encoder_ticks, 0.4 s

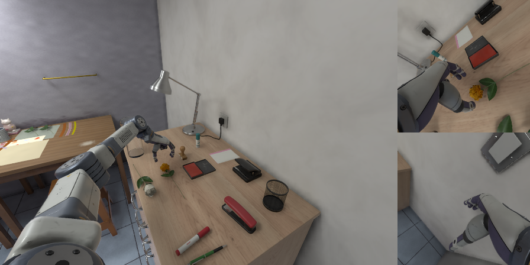R joints -16 128 18 114 98 -45 44, 529 -332 297, 0 0 -100, 100 0 0, 96, tips 15 -12 123, 21 106 124, 4 106 125, -13 107 122, -28 104 102. L joints 52 66 -38 42 97 -67 -54, 556 667 89, 0 0 -100, -95 30 0, 67, tips 15 -6 124, 23 -88 125, 6 -88 125, -10 -41 66, -22 -39 59. Torso joints 626. Head 41 28. Camera 119 60 606, 67 58 -46, 65 -76 0
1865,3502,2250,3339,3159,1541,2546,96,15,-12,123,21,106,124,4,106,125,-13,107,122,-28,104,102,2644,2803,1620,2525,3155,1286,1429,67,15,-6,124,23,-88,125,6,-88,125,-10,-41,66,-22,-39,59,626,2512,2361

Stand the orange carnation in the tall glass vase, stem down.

1866,3501,2250,3340,3158,1541,2546,96,15,-12,123,21,106,124,4,106,125,-13,107,122,-28,104,102,2599,2758,1638,2463,3169,1331,1366,33,14,-23,124,23,-68,126,6,-69,125,-10,-41,66,-21,-39,60,626,2512,2361
